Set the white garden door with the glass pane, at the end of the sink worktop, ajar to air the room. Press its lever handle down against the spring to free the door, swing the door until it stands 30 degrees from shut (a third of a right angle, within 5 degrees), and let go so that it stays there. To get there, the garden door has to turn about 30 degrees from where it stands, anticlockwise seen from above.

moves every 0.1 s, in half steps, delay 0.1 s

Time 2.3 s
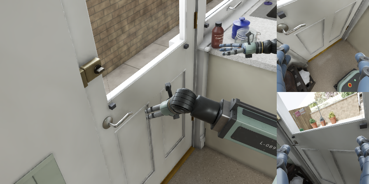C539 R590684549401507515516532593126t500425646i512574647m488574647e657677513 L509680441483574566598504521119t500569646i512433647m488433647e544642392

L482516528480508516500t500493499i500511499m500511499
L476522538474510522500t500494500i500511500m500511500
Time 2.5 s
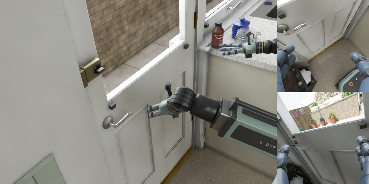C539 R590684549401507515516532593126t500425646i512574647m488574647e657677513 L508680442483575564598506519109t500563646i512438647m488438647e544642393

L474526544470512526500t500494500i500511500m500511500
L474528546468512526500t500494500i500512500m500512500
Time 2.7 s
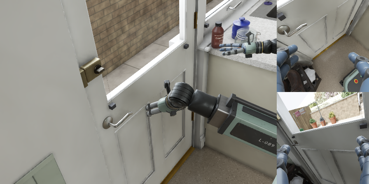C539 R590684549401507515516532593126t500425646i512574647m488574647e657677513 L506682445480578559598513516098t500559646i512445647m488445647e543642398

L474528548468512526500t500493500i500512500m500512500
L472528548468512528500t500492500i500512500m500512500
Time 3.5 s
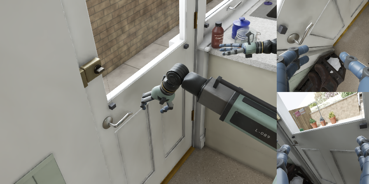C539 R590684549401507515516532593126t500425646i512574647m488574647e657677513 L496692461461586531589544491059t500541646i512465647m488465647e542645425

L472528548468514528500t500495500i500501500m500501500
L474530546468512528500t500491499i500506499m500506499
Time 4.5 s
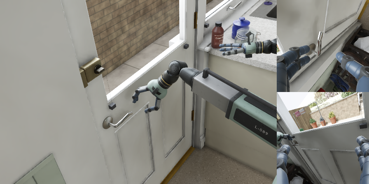C539 R590684549401507515516532593126t500425646i512574647m488574647e657677513 L483704481432573503563560451051t500535645i512467646m488467646e543660458

L498506504496502504500
L500502500
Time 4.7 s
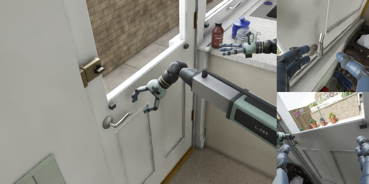C539 R590684549401507515516532593126t500425646i512574647m488574647e657677513 L483704482431572502562560449051t500535645i512467646m488467646e543661459

hold
hold
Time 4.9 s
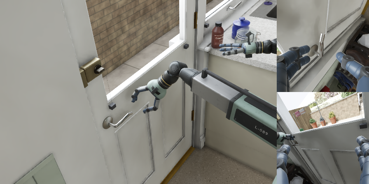C539 R590684549401507515516532593126t500425646i512574647m488574647e657677513 L482704482430572502561560448051t500535645i512467646m488467646e543661459

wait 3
L502500496
hold
hold
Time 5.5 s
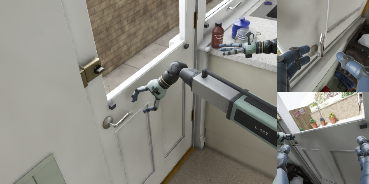C539 R590684549401507515516532593126t500425646i512574647m488574647e657677513 L482704482430572502561560448051t500535645i512467646m488467646e544661459

hold
L488514500498498500500t500495500i500504500m500504500
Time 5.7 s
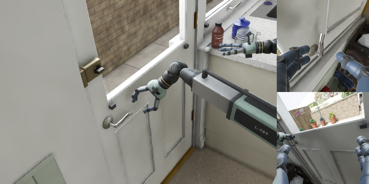C539 R590684549401507515516532593126t500425646i512574647m488574647e657677513 L483704482430572502561560448051t500535645i512467646m488467646e544661459

L474528504494496502500
L456546506490492504500i500504500m500504500
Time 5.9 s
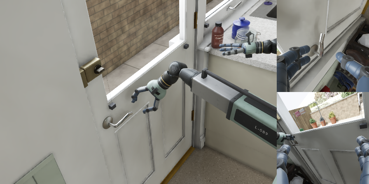C539 R590684549401507515516532593126t500425646i512574647m488574647e657677513 L482705482430572501561560448048t500533645i512468646m488468646e543662459

L446556508488490504500t500495500i500504500m500504500
L444558506488490506500t500495500i500504500m500504500
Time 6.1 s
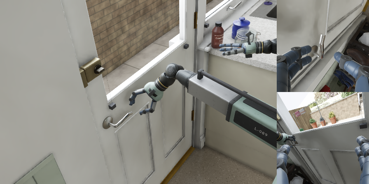C539 R590684549401507515516532593126t500425646i512574647m488574647e657677513 L478709483429571497562559448043t500531645i512470646m488470646e540665462

L450550506490490506500t500495500i500504500m500504500
L462536502492492504500t500495500i500504500m500504500
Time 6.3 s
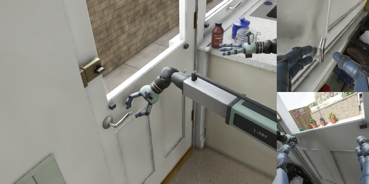C539 R590684549401507515516532593126t500425646i512574647m488574647e657677513 L473714483429570492562558448038t500527645i512473646m488473646e536669466

L474524500494494502500t500495500i500504500m500504500
L486514498t500495500i500504500m500504500
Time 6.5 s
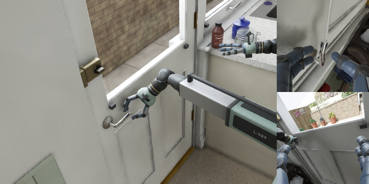C539 R590684549401507515516532593126t500425646i512574647m488574647e657677513 L469717484428569489563557448033t500524645i512475646m488475646e533673468

Lt500495500i500504500m500504500
Lt500496500i500504500m500504500
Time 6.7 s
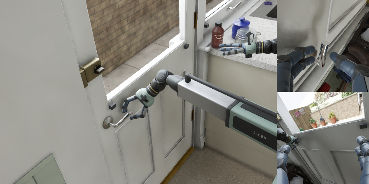C539 R590684549401507515516532593126t500425646i512574647m488574647e657677513 L468718484428568487563557448026t500521645i512478646m488478646e531674470

Lt500495500i500504500m500504500
Lt500496500i500499500m500499500
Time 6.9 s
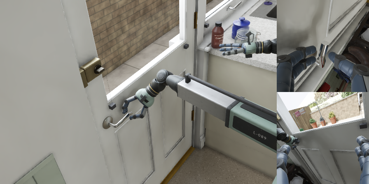C539 R590684549401507515516532593126t500425646i512574647m488574647e657677513 L468718483428568487563557448023t500519645i512479646m488479646e531674470

Lt500496500
Lt500496500
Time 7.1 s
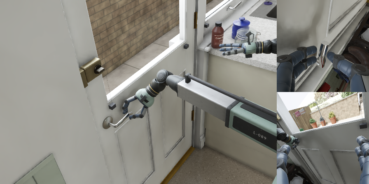C539 R590684549401507515516532593126t500425646i512574647m488574647e657677513 L468718483428568487563557448019t500515645i512478646m488478646e531675470

Lt500496500
Lt500498500
Lt500495498i500504499m500504499
Lt500488494i500510497m500510497
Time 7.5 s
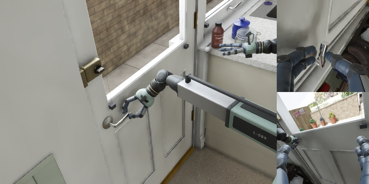C539 R590684549401507515516532593126t500425646i512574647m488574647e657677513 L468718483428568487563557448018t500514646i512479646m488479646e531675470

Lt500480490i500516495m500516495
L500498500t500480489i500515495m500515495
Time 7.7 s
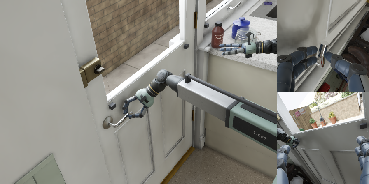C539 R590684549401507515516532593126t500425646i512574647m488574647e657677513 L468719483428568487564557448009t500511644i512484645m488486644e531675470

Lt500480489i500513495
L500502502494500506500t500480489i500514495
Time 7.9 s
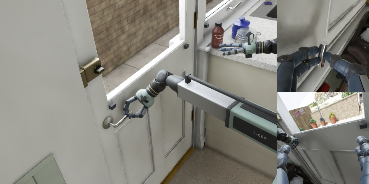C539 R590684549401507515516532593126t500425646i512574647m488574647e657677513 L468719483428568487564557448007t500510644i512485645m488488644e531675470

L500510502488500512500
L502522504478502518500
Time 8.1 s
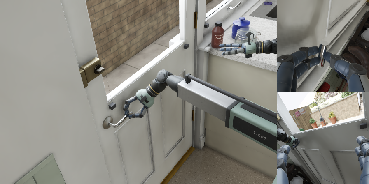C539 R590684549401507515516532593126t500425646i512574647m488574647e657677513 L468719483427567486563557447007t500510644i512485645m488488644e531675470

L500534504472502524500t500480490
L500544502466500528500
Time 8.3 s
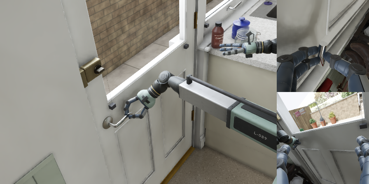C539 R590684549401507515516532593126t500425646i512574647m488574647e657677513 L468720483423562482559557443007t500510644i512484645m488488644e533678472

L498548500464500530500
L496548498462500530500
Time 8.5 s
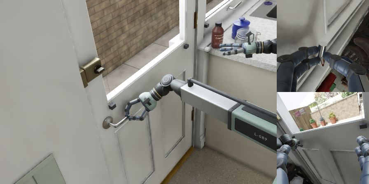C539 R590684549401507515516532593126t500425646i512574647m488574647e657677513 L468723483419553476555556438007t500509644i512484645m488487644e535684475

L492548494462502530500
L492542494468500528500
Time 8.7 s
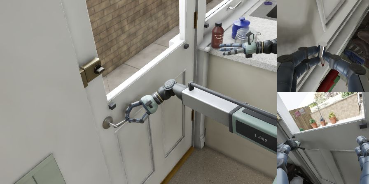C539 R590684549401507515516532593126t500425646i512574647m488574647e657677513 L468726483414543471550553432007t500509644i512484645m488487644e537692478

L492536494474500522500
L498526492482500514500
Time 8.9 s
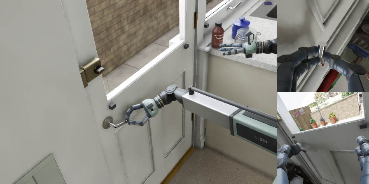C539 R590684549401507515516532593126t500425646i512574647m488574647e657677513 L467729482411532467545551427007t500509644i512484645m488487644e538701480

L506518490490500506500
L518512482496496502500t500483491i500517493m500511496
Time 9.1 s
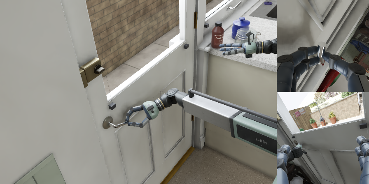C539 R590684549401507515516532593126t500425646i512574647m488574647e657677513 L467730482410526466543549424007t500507643i512482646m488486644e539706481

L534510474500492500500
L552508462500488498500t500487492i500521491m500515494
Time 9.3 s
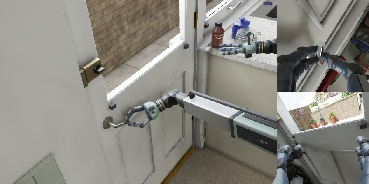C539 R590684549401507515516532593126t500425646i512574647m488574647e657677513 L468730481410526465543549424006t500505642i512480646m488484645e539707480

R502500498 L568508454500486498500t500489494i500523490m500517493
L582506447502484496500
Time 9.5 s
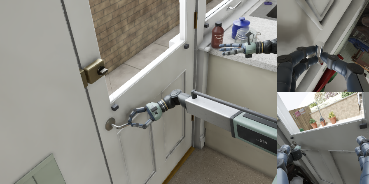C539 R590684549401507515516532593126t500425646i512574647m488574647e657677513 L474730477412526461547549426006t500504642i512480646m488484645e544706479

L590504445506482494500
L600498445510482490500
